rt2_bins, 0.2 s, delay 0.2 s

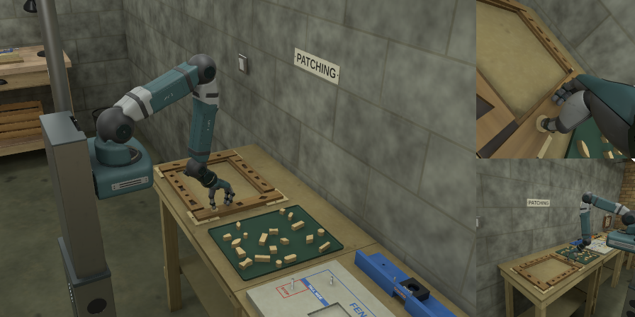R 448 84 42, 0 0 -100, 98 18 0, 42, tips 15 18 125, 21 75 125, 4 75 126. Base. Camera -255 -1377 1073, 42 78 -46, 88 -47 0

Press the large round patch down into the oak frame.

0 135 124 139 128 127 125 165 128 131 127 128 125 127 128 127 128 128 128 128
